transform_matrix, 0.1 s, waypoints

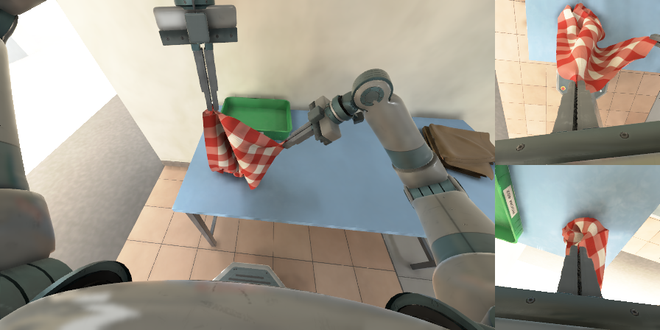R 543 -93 246, 11 56 -82, -98 -5 -17, 2. L 472 119 430, -13 -3 -99, 24 -97 0, 2. Base. Head 5 52. Camera 131 6 649, 61 5 -79, 9 -100 0
right matrix: 0.136 -0.984 0.113 0.543 -0.826 -0.049 0.562 -0.093 -0.547 -0.170 -0.819 0.246; gripper: 0.002
left matrix: 0.963 0.236 -0.131 0.472 0.234 -0.972 -0.030 0.119 -0.135 -0.001 -0.991 0.430; gripper: 0.002
base: 0.000 0.000 0.000
head: 0.089 0.909

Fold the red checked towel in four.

right matrix: 0.168 -0.982 0.088 0.547 -0.864 -0.104 0.492 -0.106 -0.474 -0.158 -0.866 0.269; gripper: 0.000
left matrix: 0.963 0.235 -0.133 0.467 0.233 -0.972 -0.031 0.119 -0.136 -0.001 -0.991 0.431; gripper: 0.000
head: 0.098 0.907
